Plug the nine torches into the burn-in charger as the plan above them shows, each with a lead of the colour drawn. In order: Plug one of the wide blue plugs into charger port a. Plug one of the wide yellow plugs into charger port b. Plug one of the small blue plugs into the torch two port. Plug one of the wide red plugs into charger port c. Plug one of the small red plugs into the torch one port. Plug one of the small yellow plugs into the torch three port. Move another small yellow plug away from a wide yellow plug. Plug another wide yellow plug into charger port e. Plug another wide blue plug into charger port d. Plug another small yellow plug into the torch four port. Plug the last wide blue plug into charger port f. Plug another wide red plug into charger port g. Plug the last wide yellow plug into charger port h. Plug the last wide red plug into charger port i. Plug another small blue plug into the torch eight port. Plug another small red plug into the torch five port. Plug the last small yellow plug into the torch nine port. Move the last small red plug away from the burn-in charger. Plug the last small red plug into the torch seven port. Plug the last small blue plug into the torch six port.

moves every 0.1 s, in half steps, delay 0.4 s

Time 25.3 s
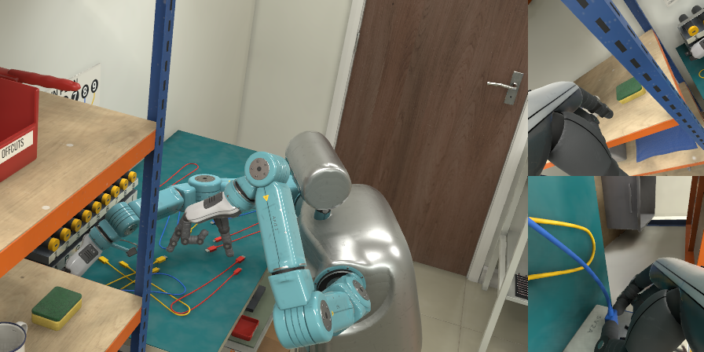C528 R410782618436573523473506404004t519533607i519559609m506545563e494745683 L496699544499600500600501507072t515512623i516395624m506456574e546704504

Rt500499500i500501500
Rt500498500
Rt500498500i500502500
R500500500t500497500i500503500
Rt499494500i499507500m500499502
Ri499507499m500499505
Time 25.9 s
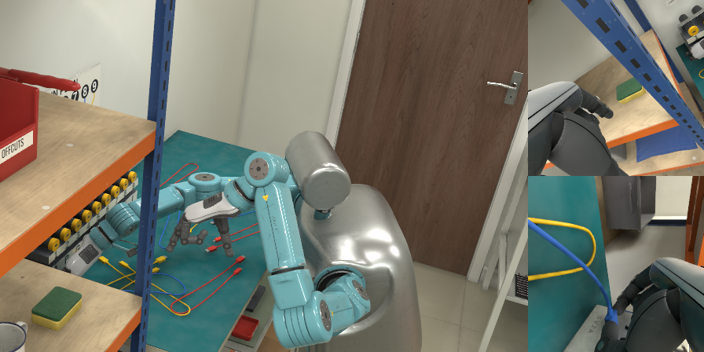C528 R410782618436573523472506404005t519532607i519559609m506545563e494744683 L496699544499600500600501507072t515512623i516395624m506456574e546704504

Rt499498500i499504499m500500506
Rt499501499m500500506
Rm500500506
R505492498t500501500m500499505
R515484495t500501500m500499504
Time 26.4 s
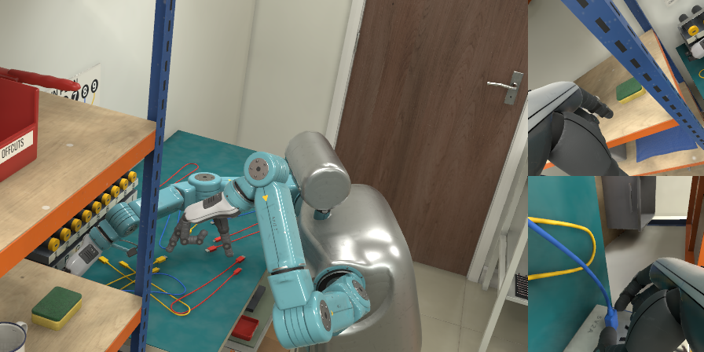C528 R410782618436573523472506404015t518526607i518567608m506544566e494744683 L496699544500600500600500507072t515512623i516395624m506456574e546704504

R527476491
R537476489
R537480493
R535488503t500498500i500502500
R532496522500504500500
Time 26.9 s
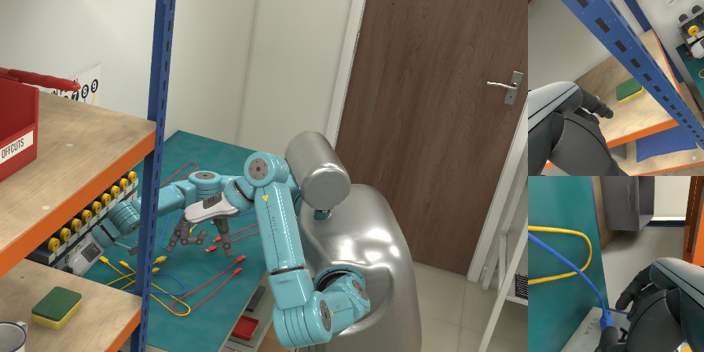C528 R412780617436573523472506404013t517527606i517567608m506543574e494743684 L496699544500600500600500507072t515512623i516395624m506456574e546704504

R529504542500508500500
R525508557498518499500
R523510567496526500500
R522512575495534502500
R520514579495538502500e513508548
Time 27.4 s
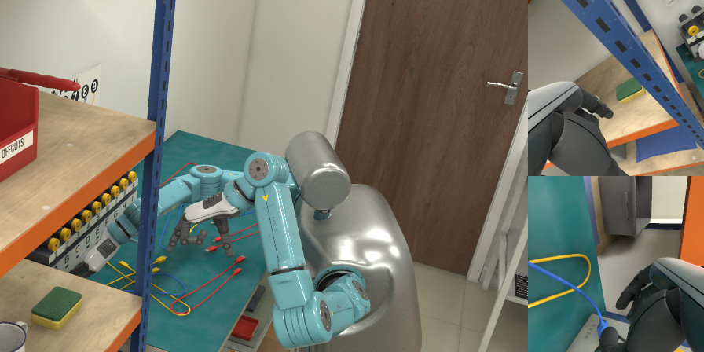C528 R421776618436573524471506404014t517526606i517568608m506543574e494742691 L496699544500600500600500507072t515512623i516395624m506456574e546704504

R516512578497536501500
R513512574497530501500
R514514568497520501500
R512512556500510500500
R509506542
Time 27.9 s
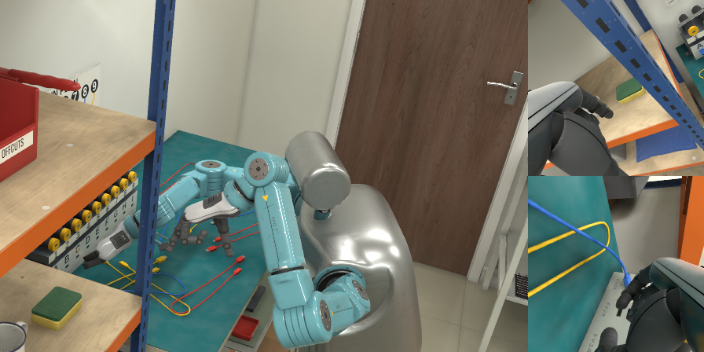C528 R428779639443573538446501416016t517526606i517569608m506543574e497745706 L496699544500600500600500507072t515512623i516395624m506456574e546704504

R506504528
R503502514500500500500
hold
R500500500
hold
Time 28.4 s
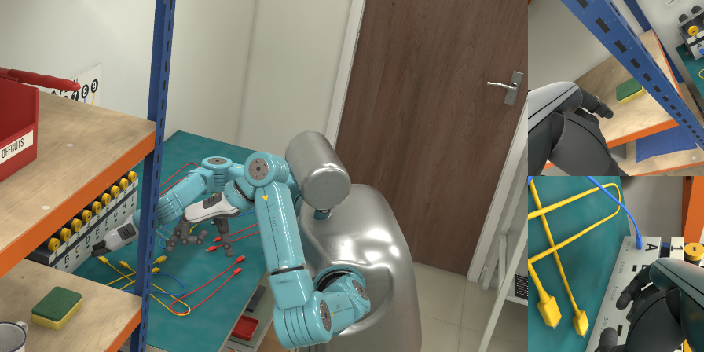C528 R431782654448573544436500423016t517526606i517569608m506543574e502747717 L496699544500600500600500507072t515512623i516395624m506456574e546704504

hold
R500510500
R500522500
R498534499
R500540500
R500534500e501510498
R500524500
